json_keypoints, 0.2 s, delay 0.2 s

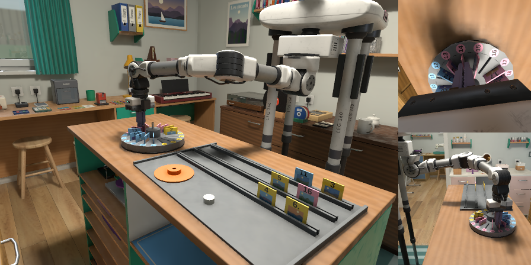R 659 -467 56, 0 -1 -100, -100 0 0, 2. Base. Camera 1288 346 336, -74 -60 -29, -63 77 2
{"arm": {"points": [658.6, -466.5, 175.6, 670.0, -467.3, 55.7, 648.1, -467.3, 55.6]}, "base": [0.0, 0.0, 0.000]}

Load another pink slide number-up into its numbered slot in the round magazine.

{"arm": {"points": [658.5, -466.6, 175.2, 675.9, -467.2, 55.3, 642.1, -467.1, 55.1]}, "base": [-0.1, 0.1, 0.000]}
